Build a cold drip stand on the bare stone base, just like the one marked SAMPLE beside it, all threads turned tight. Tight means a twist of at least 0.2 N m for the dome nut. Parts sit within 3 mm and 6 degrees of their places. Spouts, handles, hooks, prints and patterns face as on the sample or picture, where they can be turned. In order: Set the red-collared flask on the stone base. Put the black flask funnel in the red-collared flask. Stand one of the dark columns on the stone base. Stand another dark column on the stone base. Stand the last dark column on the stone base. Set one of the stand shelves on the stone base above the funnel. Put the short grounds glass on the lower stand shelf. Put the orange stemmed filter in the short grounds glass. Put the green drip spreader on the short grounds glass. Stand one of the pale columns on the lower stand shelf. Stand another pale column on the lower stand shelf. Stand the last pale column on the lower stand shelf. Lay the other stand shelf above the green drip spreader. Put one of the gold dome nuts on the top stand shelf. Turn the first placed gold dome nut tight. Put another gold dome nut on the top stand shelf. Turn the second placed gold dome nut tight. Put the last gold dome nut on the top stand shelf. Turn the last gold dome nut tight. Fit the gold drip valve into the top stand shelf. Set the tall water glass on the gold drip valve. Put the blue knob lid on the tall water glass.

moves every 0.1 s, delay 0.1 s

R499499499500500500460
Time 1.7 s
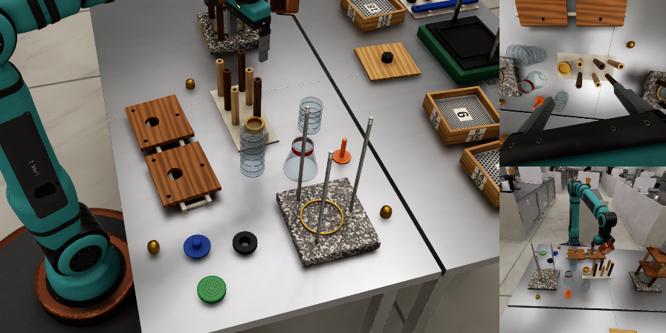C548 R497694515500600500441500581110

R502501496
R506504491
R513511480500499500500
R522518469500497500500
R529524458500495500500
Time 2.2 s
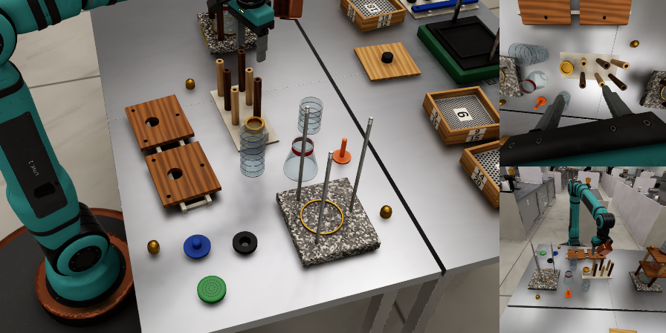C548 R500696511500600500441500581070

R535527452500494500500
R537529448500494500500
R538530447500494499500
R538530447500493499500
R537530447499493499500
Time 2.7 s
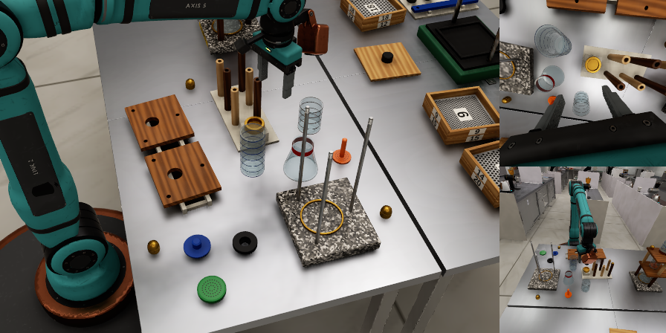C548 R514708492499600501435499576070

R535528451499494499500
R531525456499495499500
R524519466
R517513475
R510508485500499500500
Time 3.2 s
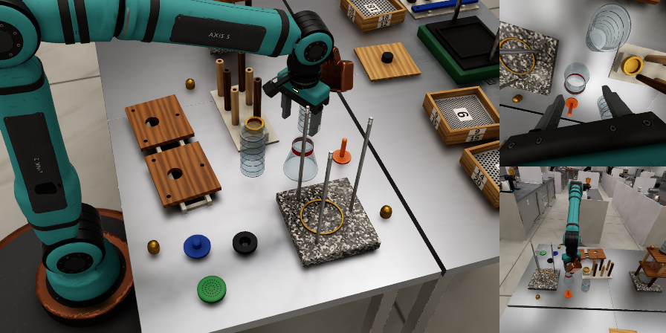C548 R527719474500600500429500571070

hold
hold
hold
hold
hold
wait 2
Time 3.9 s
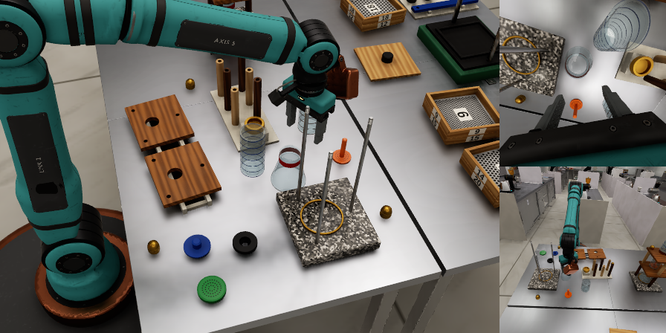C548 R529720471500600500429500570070

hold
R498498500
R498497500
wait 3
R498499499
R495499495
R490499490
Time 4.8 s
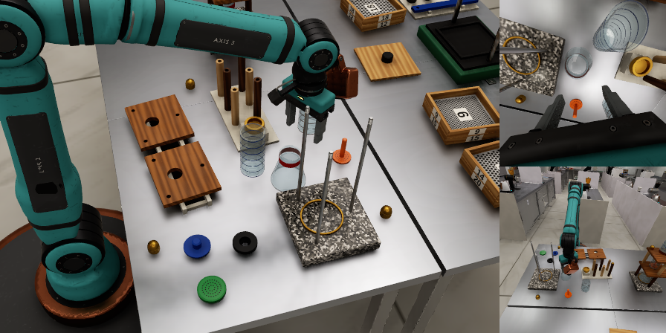C548 R529720471500600500429500570070

R484499484
R480499480
R481499481
R484499484
hold
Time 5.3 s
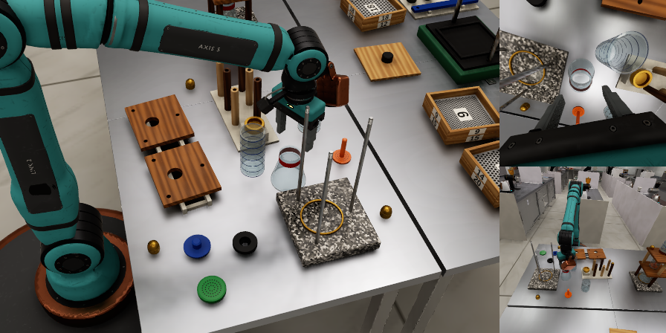C548 R522720464500600501429499570070

R495499495
hold
hold
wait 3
R499504500
R499509500499499499500
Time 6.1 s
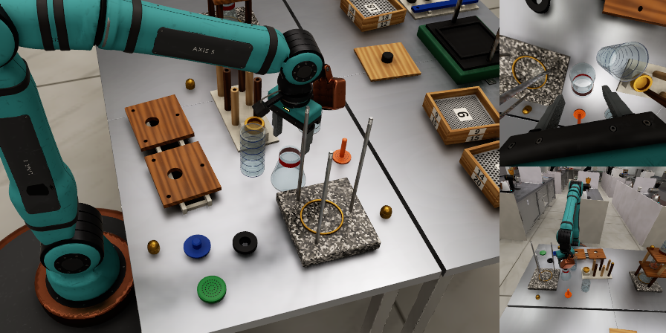C548 R521720463500600500429500570070

R499518500
R500523500
R499525500
R499523500
R499517500
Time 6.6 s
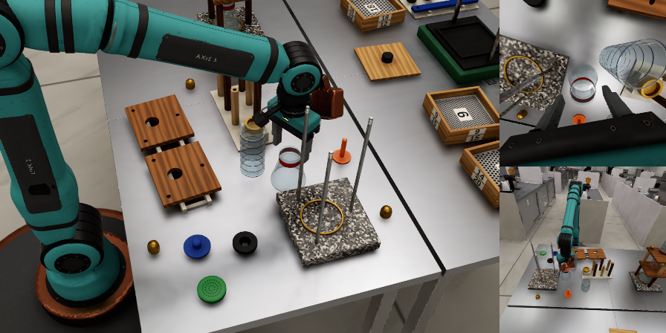C548 R521728463500600499428501569070

R499512500
hold
hold
hold
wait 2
R499499500500500500468
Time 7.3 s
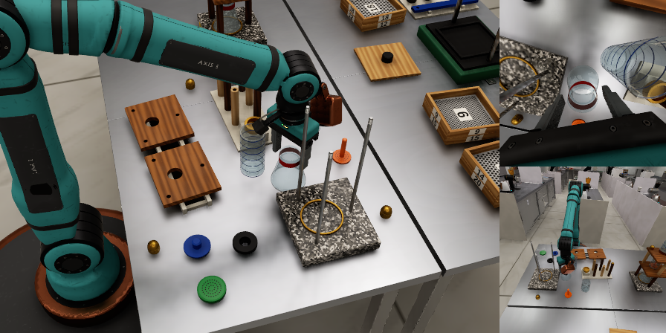C548 R521733463500600499428501569070

hold
hold
hold
R499495500
R499487500
R499473500
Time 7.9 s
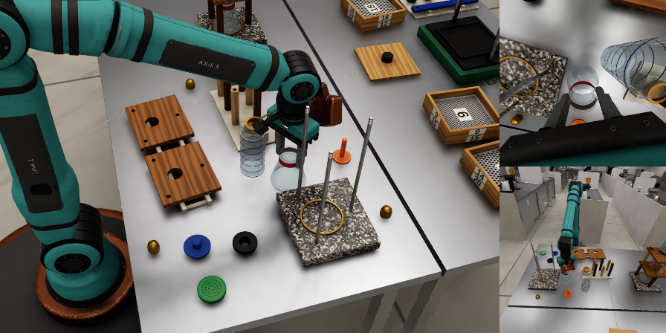C548 R521733463500600500428500569049

R499456500500499500500
R499441500500498500500
R499431500500496500500
R499427500500494500500
R499425500500493500500
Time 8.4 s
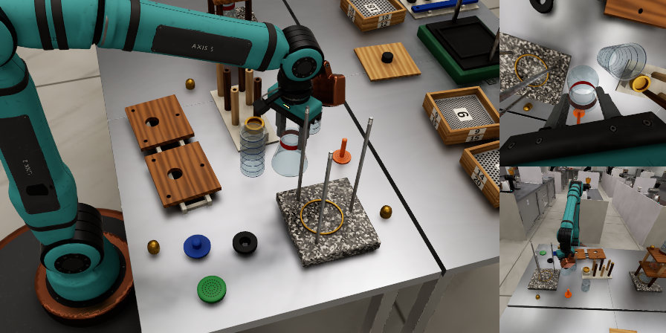C548 R521715463500600499427501568049

R499425500500493500500
R499425500500493500500
R499425500500493500500
R499424499500493500500
R500425497500493500500
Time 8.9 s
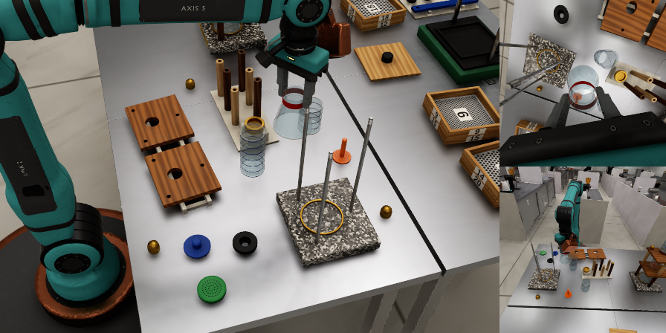C548 R521685463500600500420501560049

R502425494500493500500
R505427488500493500500
R508430481500493500500
R513440470500493500500
R518454460500493500500
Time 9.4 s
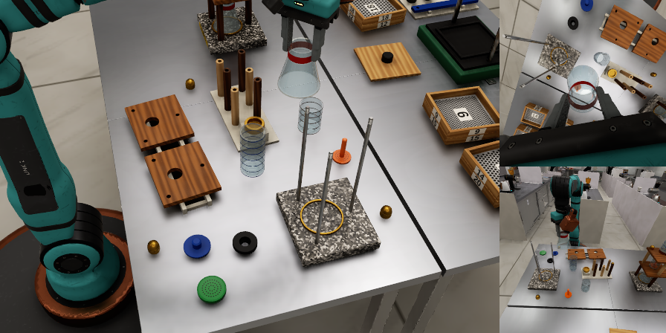C548 R523655459501600500415501552049

R524473450500493500500
R528493442500493500500
R528509442499494500500
R524520447499496500500
R518530460
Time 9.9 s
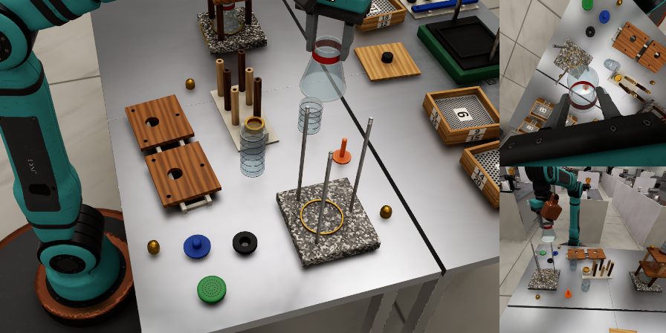C548 R532645440500600501410500543049

R510541476
R504553489
R500562497
R499568500
R498571500
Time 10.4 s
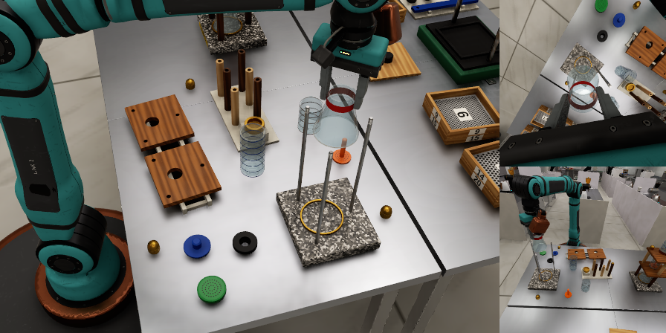C548 R537660429500600500409500542049

R498572500
R498572500
R498572500
R498571500
R498566500
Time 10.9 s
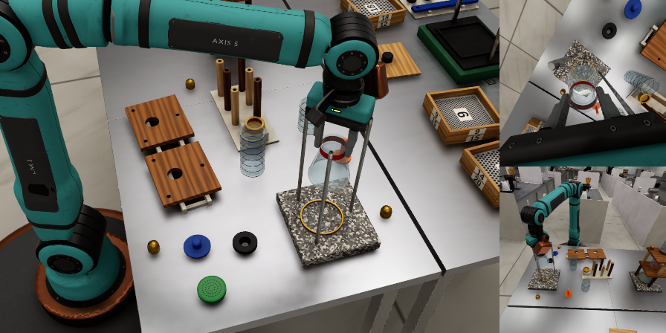C548 R537693429500600500409500542049

R498558501
R499546501
R499534501
R499520500
R499509500
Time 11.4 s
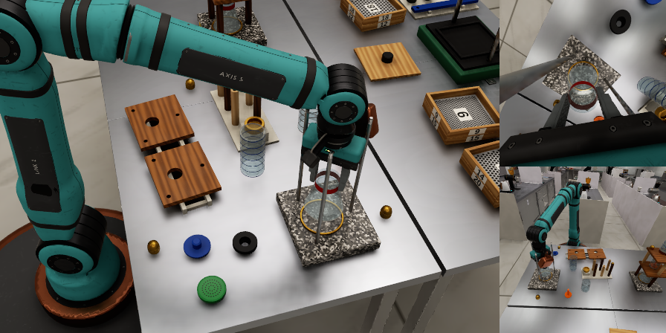C548 R537716429500600500409500542049

hold
hold
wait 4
R498499500
R498501500
R498503500
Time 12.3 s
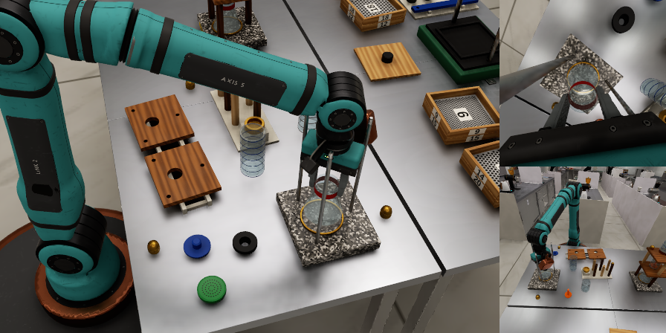C548 R537719429500600500409500542049

R499505500
R499505501
R499505501
R499505501
R499505500
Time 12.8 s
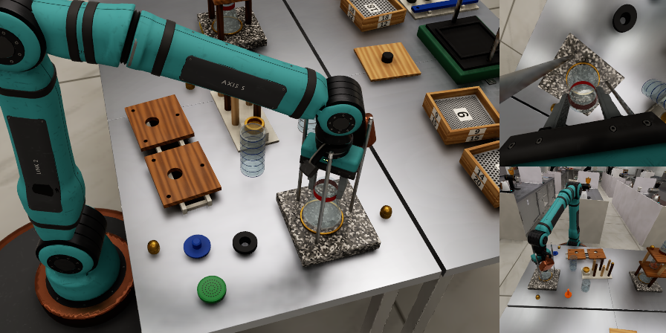C548 R537722429500600500409500542049

R499505500
R499505500
R499505500
R499505500
R499504500
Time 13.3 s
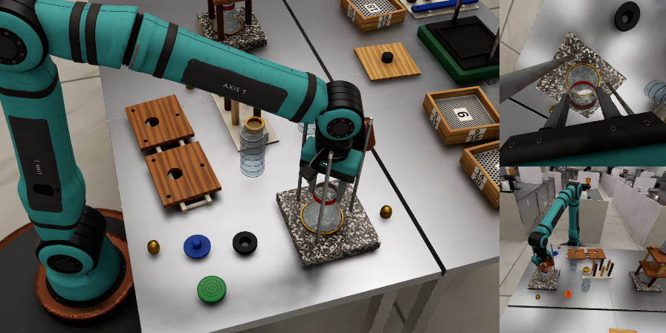C548 R537725429500600500409500542049

hold
hold
hold
R498499500500500500513
hold
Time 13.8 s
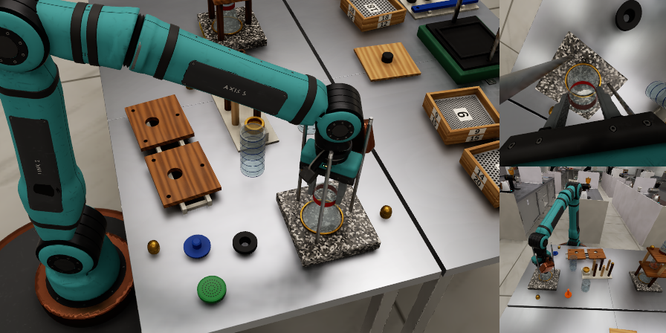C548 R537726429500600500409500542050

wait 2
R499498500
R499492501
R499483501
R499467501
R499452500
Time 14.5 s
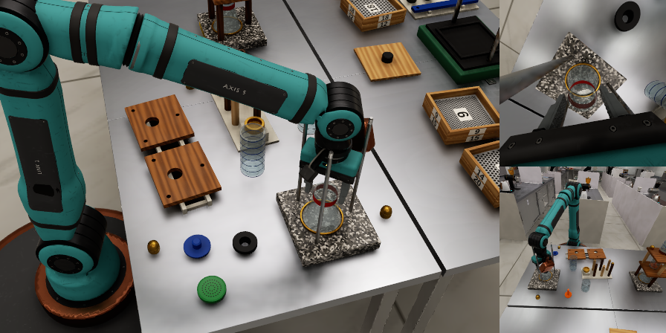C548 R537724429500600500409500542062

R499439500
R499432500
R499429500
R499429500
R498429500
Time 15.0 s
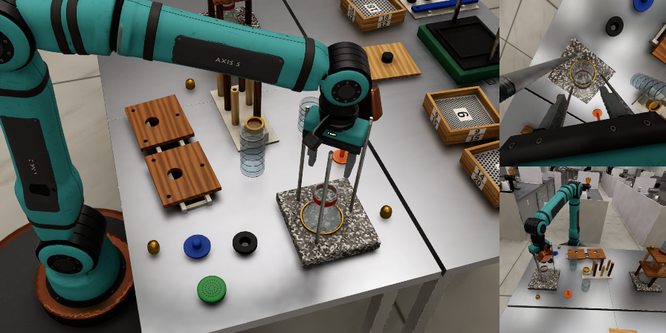C548 R537701429500600500409500542062

R498432500
R498439500
R495449499500499500510
R485464496
R472478492500498500500
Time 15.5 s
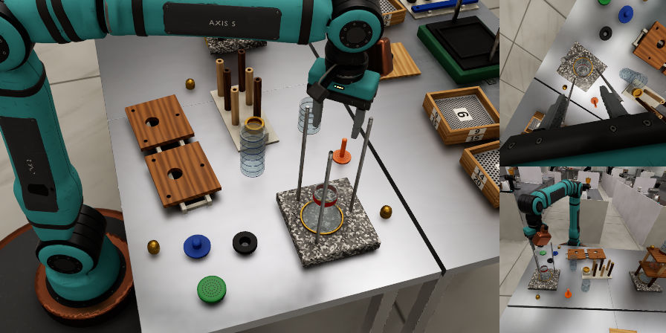C548 R537675429500600500409500542068

R457492487500496500500
R445504483500494500500
R438514480500493500500
R437522480500492500500
R441532481500492500500
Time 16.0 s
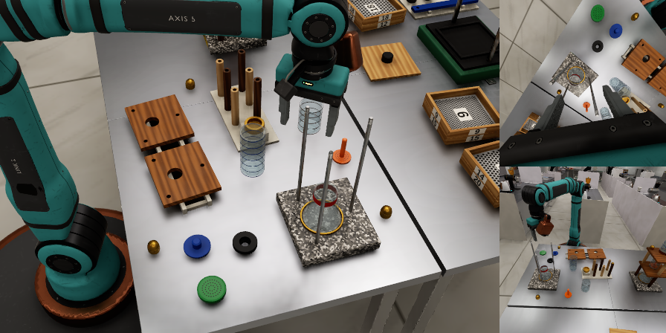C548 R521672424501600500407500536072

R448542484500492500500
R457552486500493501500
R466559489500495501500
R475564492
R481566494
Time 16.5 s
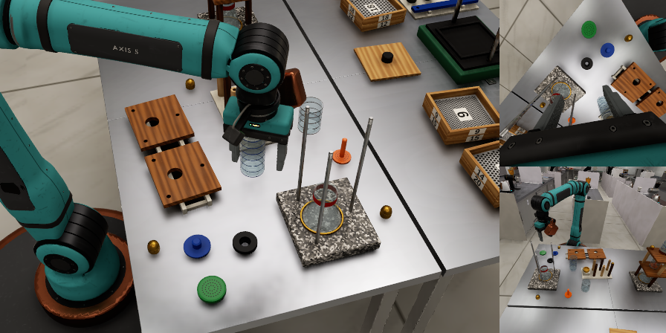C548 R500689417500600500403500526072

R487568496
R492568497
R495569499
R498566500
R498559500
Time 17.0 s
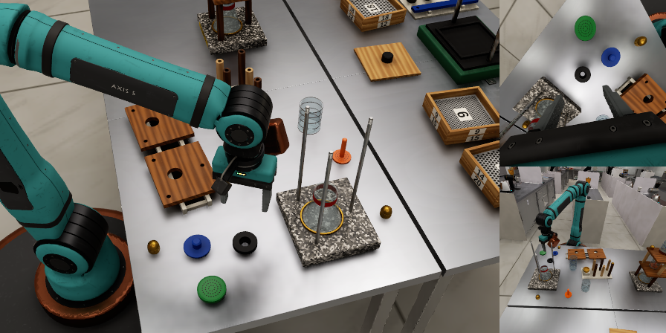C548 R495718416500600500403500525072

R499550500
R499537500500499499500
R499525500
R499514500
hold
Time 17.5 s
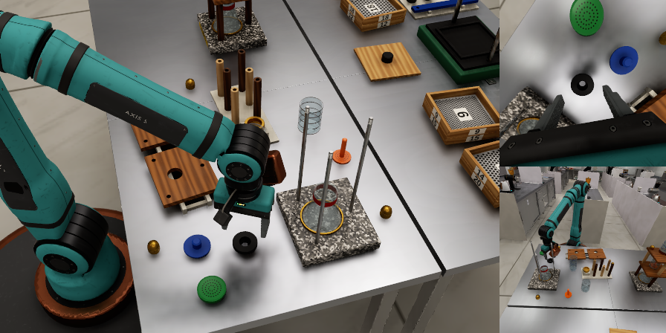C548 R495738416500600500403500525072

hold
hold
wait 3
R499506500
R499513500
R500521500499501500500
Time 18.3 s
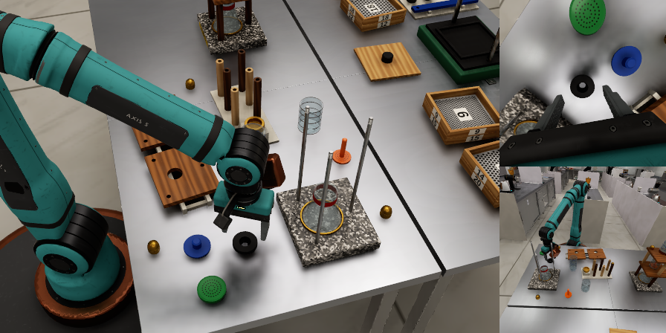C548 R495740416500600500403500524072

R500523499
R500521499
R499516500500500500500
R499509500
hold
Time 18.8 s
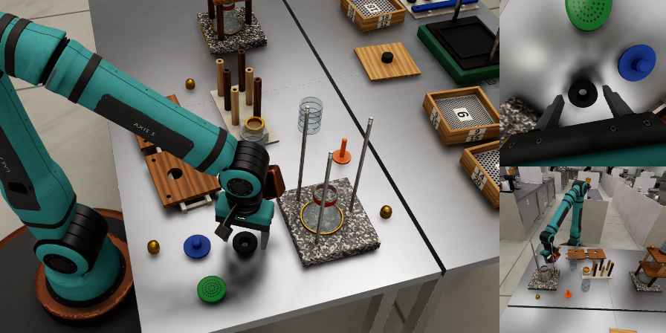C548 R495749416500600499403500525072

hold
hold
R499499500
hold
hold
R499499500500500500468
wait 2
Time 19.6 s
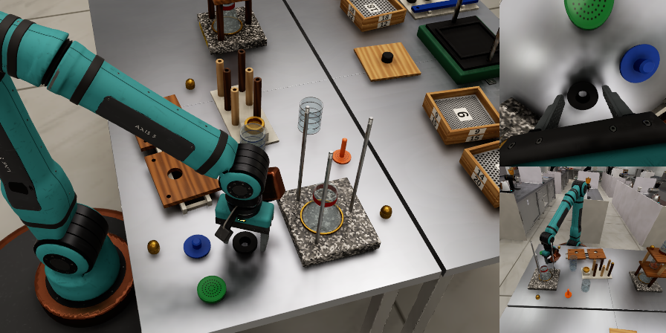C548 R495750416500600500403500525059

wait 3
R499495500
R499488500
R499474500500499500500
R499459500500498500500
R499445500500495500500
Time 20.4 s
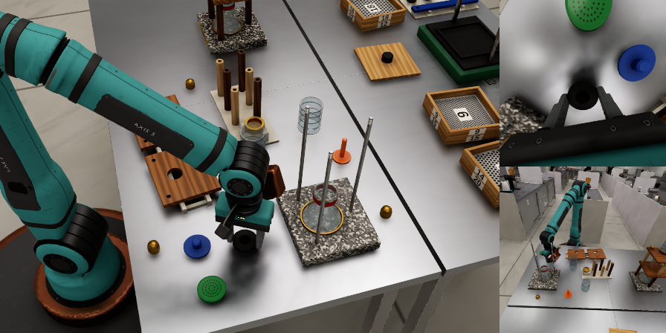C548 R495747416500600500403500525053

R499436500500491500500
R500430500500488500500
R502428501500487500500
R504427502500486500500
R508428503500486500500
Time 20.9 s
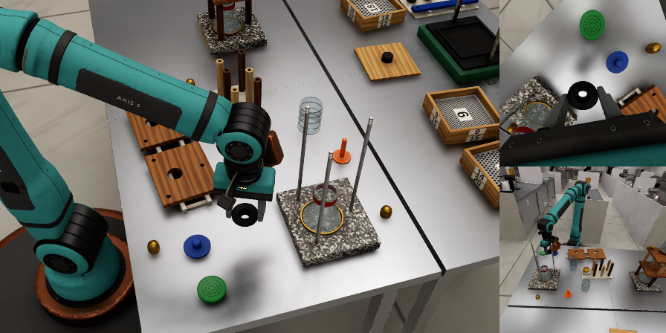C548 R496722416500600500401500513053

R512430504500486500500
R518431506500486501500
R525434508500486501500
R532437511500486501500
R540443513501486500500
